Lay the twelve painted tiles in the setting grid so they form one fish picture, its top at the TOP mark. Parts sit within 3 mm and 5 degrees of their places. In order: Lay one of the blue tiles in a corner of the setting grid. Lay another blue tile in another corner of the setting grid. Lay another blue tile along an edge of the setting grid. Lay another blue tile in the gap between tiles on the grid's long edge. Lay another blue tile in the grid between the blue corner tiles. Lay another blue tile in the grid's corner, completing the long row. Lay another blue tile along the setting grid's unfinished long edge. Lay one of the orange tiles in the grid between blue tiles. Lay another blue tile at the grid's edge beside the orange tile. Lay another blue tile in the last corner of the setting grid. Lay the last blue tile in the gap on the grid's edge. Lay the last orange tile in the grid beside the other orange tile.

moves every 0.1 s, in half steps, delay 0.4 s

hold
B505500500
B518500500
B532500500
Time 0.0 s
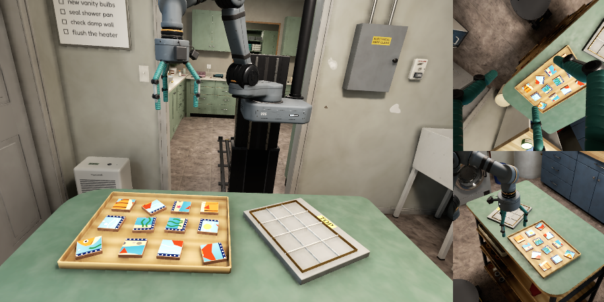C522 R457545453500600500600500503128e498455493

B537500500
B531500500
B515500500
hold
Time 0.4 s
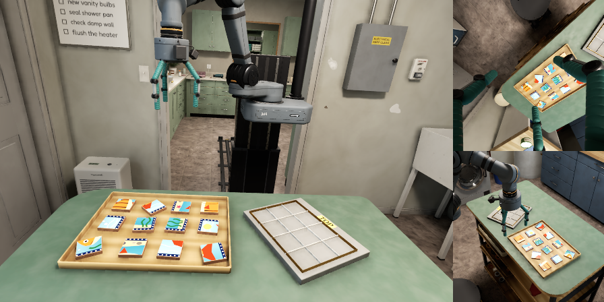C522 R457544450500600499600500503128e499455490

hold
hold
hold
hold
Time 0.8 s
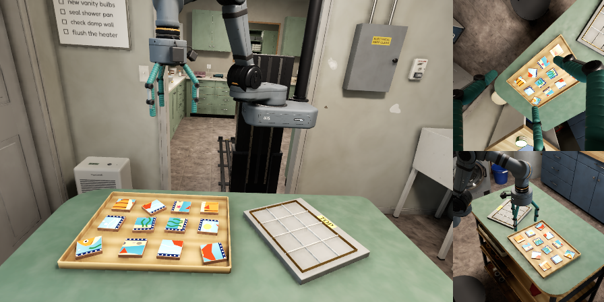C522 R458545437500600501600500504128e499455477

hold
hold
R507512485501500504460
R516526467501502509460
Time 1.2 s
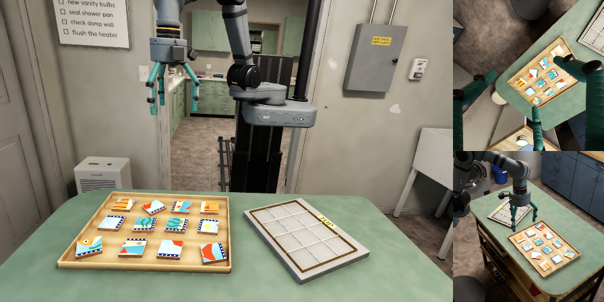C522 R458545438500600500600500504128e499455478

R524542451498504511460
R527556444490504514460
R529572440480504510460
R530582439471502501500
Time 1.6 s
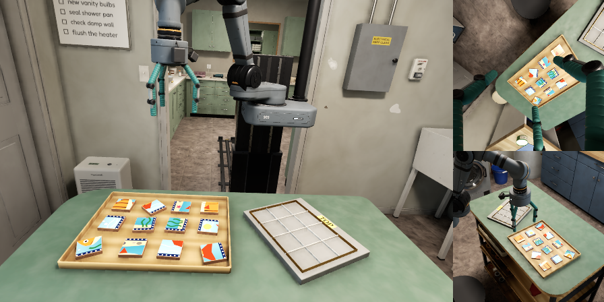C522 R459547437498600500600502503126e500455477

R527584441472502488500
R520584446475502479500
R514586451482500468500
R512586455492500464500
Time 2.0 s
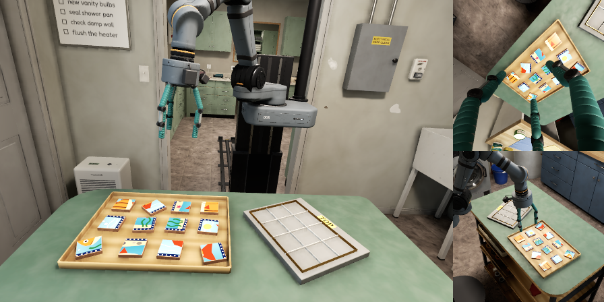C522 R465560424491599491600509500093e503456470

R511578457500500466500
R514570461505498469500
R510562466510498476500
R506556471513498481500
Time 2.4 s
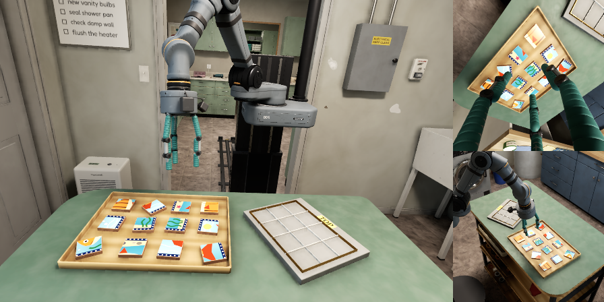C522 R470581412511597478599488498075e488467459

R506550474514498485500
R507544478513498488500
R504536482511498492500
R505528487509500496500
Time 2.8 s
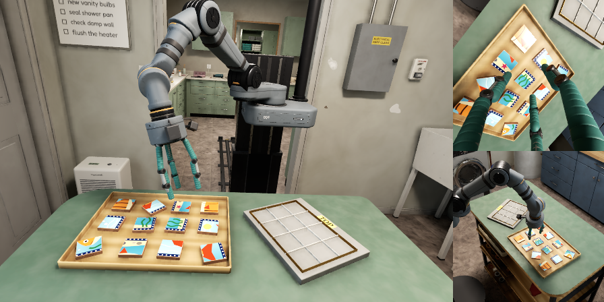C522 R472595404530594486595469498075e478485447

R503518490506500498500
R501510494504500499500
R499506498
hold
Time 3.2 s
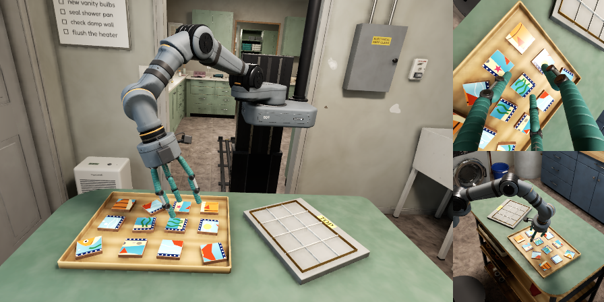C522 R473603400537593496593463496075e476499439

hold
hold
R499506491
R497516482
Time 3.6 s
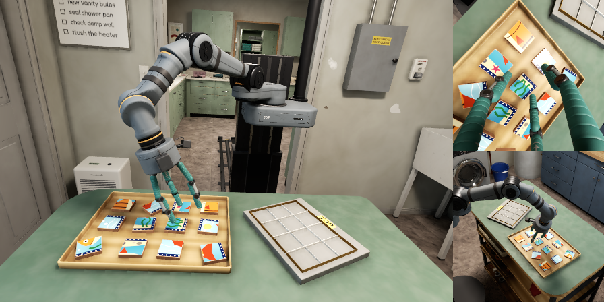C522 R473605400538593498592462495075e476502438

R499520481
R498520484
R499518491
R499518498
